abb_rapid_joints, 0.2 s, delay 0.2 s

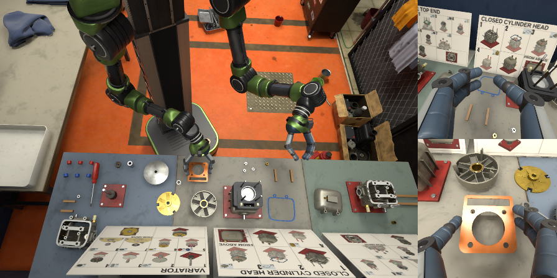R joints -30 -19 122 -10 -50 129, 473 -110 45, 63 -37 -68, -43 -90 9, 83, tips 0 -50 145, 12 49 147, -12 52 146. L joints 19 16 111 71 -96 53, 656 223 262, 85 -33 -41, -37 -93 -1, 18, tips 0 18 146, 12 -17 147, -12 -17 146. Torso joints 587. Base. Camera 740 -253 1080, -34 23 -91, 48 88 4
T_ROB_R: MoveAbsJ [-30.4,-18.9,122.3,-9.7,-49.6,128.5], vmax, fine, tool0;
T_ROB_R: g_MoveTo 83.4;
T_ROB_R: Set_thumb [0.0,-50.3,145.3];
T_ROB_R: Set_index [11.5,48.7,146.7];
T_ROB_R: Set_middle [-11.5,51.6,146.3];
T_ROB_L: MoveAbsJ [19.1,15.8,111.2,71.1,-95.9,53.0], vmax, fine, tool0;
T_ROB_L: g_MoveTo 18.2;
T_ROB_L: Set_thumb [0.0,18.4,145.7];
T_ROB_L: Set_index [11.5,-16.8,146.8];
T_ROB_L: Set_middle [-11.5,-16.8,146.4];
Set_torso [587.3];
Set_base [0.0,0.0,0.0];

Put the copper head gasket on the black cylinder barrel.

T_ROB_R: MoveAbsJ [-30.5,-18.6,124.4,-9.4,-52.1,128.0], vmax, fine, tool0;
T_ROB_R: g_MoveTo 81.0;
T_ROB_R: Set_thumb [0.0,-48.5,145.5];
T_ROB_R: Set_index [11.5,48.9,146.7];
T_ROB_R: Set_middle [-11.5,49.4,146.4];
T_ROB_L: g_MoveTo 18.0;
T_ROB_L: Set_index [11.5,-16.7,146.9];
T_ROB_L: Set_middle [-11.5,-17.0,146.3];
Set_base [0.0,0.2,0.0];
